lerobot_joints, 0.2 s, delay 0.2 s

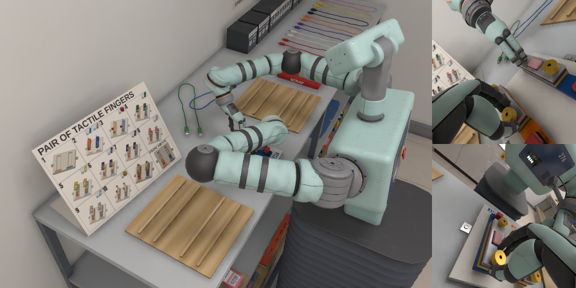R joints 90 34 -72 72 162 -118 -63, 473 -48 919, 0 1 -100, -94 35 0, 26, tips 12 20 105, 18 58 105, 4 59 105. L joints 96 48 -85 138 84 -109 145, 389 54 919, 0 -1 -100, -100 9 0, 26, tips 13 -20 104, 18 -59 105, 3 -59 105. Torso joints 209. Base. Camera 11 926 1847, 36 -64 -68, -87 -50 1
{"right_j1.pos": 89.7, "right_j2.pos": 34.1, "right_j3.pos": -71.7, "right_j4.pos": 71.8, "right_j5.pos": 162.1, "right_j6.pos": -118.4, "right_j7.pos": -62.9, "right_grip.pos": 32, "right_thumb_x.pos": 12.5, "right_thumb_y.pos": 20.0, "right_thumb_z.pos": 104.7, "right_index_x.pos": 18.1, "right_index_y.pos": 58.4, "right_index_z.pos": 105.2, "right_middle_x.pos": 3.5, "right_middle_y.pos": 59.0, "right_middle_z.pos": 104.9, "left_j1.pos": 95.9, "left_j2.pos": 47.8, "left_j3.pos": -85.4, "left_j4.pos": 138.3, "left_j5.pos": 83.6, "left_j6.pos": -108.6, "left_j7.pos": 144.5, "left_grip.pos": 32, "left_thumb_x.pos": 12.5, "left_thumb_y.pos": -20.5, "left_thumb_z.pos": 104.1, "left_index_x.pos": 17.6, "left_index_y.pos": -59.0, "left_index_z.pos": 105.2, "left_middle_x.pos": 3.3, "left_middle_y.pos": -58.8, "left_middle_z.pos": 105.4, "t1.pos": 208.8, "forward.pos": 0.0, "left.pos": 0.0, "turn_left.pos": 0.0}

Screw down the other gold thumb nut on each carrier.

{"right_j1.pos": 89.8, "right_j2.pos": 34.0, "right_j3.pos": -71.9, "right_j4.pos": 71.8, "right_j5.pos": 162.0, "right_j6.pos": -118.5, "right_j7.pos": -62.5, "right_grip.pos": 28, "right_thumb_x.pos": 12.5, "right_thumb_y.pos": 24.0, "right_thumb_z.pos": 104.7, "right_index_x.pos": 18.1, "right_index_y.pos": 55.4, "right_index_z.pos": 105.3, "right_middle_x.pos": 3.5, "right_middle_y.pos": 57.0, "right_middle_z.pos": 104.9, "left_j1.pos": 96.1, "left_j2.pos": 47.4, "left_j3.pos": -85.7, "left_j4.pos": 138.2, "left_j5.pos": 83.7, "left_j6.pos": -109.1, "left_j7.pos": 144.9, "left_grip.pos": 29, "left_thumb_x.pos": 12.5, "left_thumb_y.pos": -22.4, "left_thumb_z.pos": 104.1, "left_index_x.pos": 17.6, "left_index_y.pos": -56.0, "left_index_z.pos": 105.2, "left_middle_x.pos": 3.3, "left_middle_y.pos": -55.3, "left_middle_z.pos": 105.4, "t1.pos": 208.8, "forward.pos": 0.0, "left.pos": 0.2, "turn_left.pos": 0.0}
